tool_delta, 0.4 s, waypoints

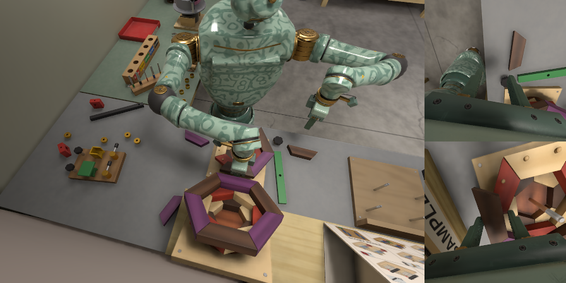R 90 688 286, 0 100 1, 24 -1 97, 50. L 377 646 466, -1 100 0, -45 -1 -89, 49. Base. Camera 790, -1 87 50, 100 1 0

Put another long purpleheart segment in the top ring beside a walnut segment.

R503503482500500501500 L500500499500500500500 B500500500
